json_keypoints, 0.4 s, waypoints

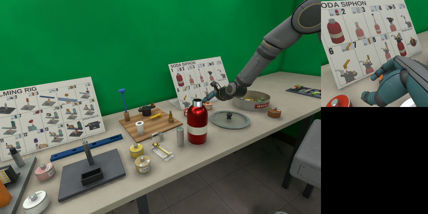R 612 -5 84, 71 33 -62, 42 -91 0, 17, tips 13 19 104, 13 60 105, 6 37 62. Base. Camera 140 670 415, 72 -57 -40, -64 -76 -8
{"arm": {"points": [526.9, -44.8, 158.6, 604.2, 11.6, 84.0, 619.7, -21.7, 83.9], "thumb": [12.6, 18.8, 104.1], "index": [12.9, 59.7, 105.2], "middle": [5.5, 36.6, 62.1]}, "base": [0.0, 0.0, 0.000]}

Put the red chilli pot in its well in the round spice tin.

{"arm": {"points": [553.0, -4.0, 158.6, 625.4, 58.9, 84.1, 643.3, 27.9, 84.1], "thumb": [13.3, 18.4, 104.1], "index": [12.8, 59.6, 105.2], "middle": [5.5, 35.9, 61.9]}}
